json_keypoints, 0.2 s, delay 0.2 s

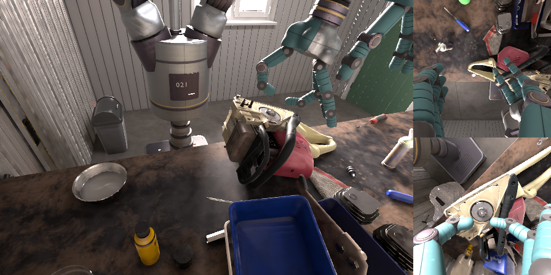R 615 216 235, -6 -26 -96, 66 71 -23, 40, tips 0 -36 207, 37 161 210, 0 33 210, -37 164 206. L 727 424 364, 0 0 -100, 0 -100 0, 202, tips 0 119 232, 37 -117 234, 0 -117 234, -37 -117 234. Camera 1110 -194 533, -75 26 -61, 30 95 4
{"right": {"points": [621.7, 247.5, 350.5, 595.1, 194.5, 241.8, 634.8, 237.4, 227.9], "thumb": [0.0, -35.7, 207.3], "index": [36.8, 161.0, 209.6], "middle": [0.0, 32.7, 210.4], "ring": [-36.8, 164.3, 206.2]}, "left": {"points": [727.4, 424.0, 484.0, 727.2, 313.0, 364.1, 727.1, 534.7, 363.9], "thumb": [0.0, 119.1, 231.6], "index": [36.8, -116.9, 234.5], "middle": [0.0, -116.9, 234.5], "ring": [-36.8, -116.9, 234.5]}}

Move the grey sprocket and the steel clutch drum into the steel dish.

{"right": {"points": [622.0, 245.7, 343.2, 595.3, 192.6, 234.7, 635.2, 235.8, 220.6], "thumb": [0.0, -35.9, 207.4], "index": [36.9, 164.9, 205.8], "middle": [0.0, 33.5, 210.4], "ring": [-36.9, 164.4, 206.1]}, "left": {"points": [727.3, 423.9, 484.0, 727.2, 313.0, 364.0, 727.1, 534.7, 364.0], "thumb": [0.0, 119.6, 231.7]}}
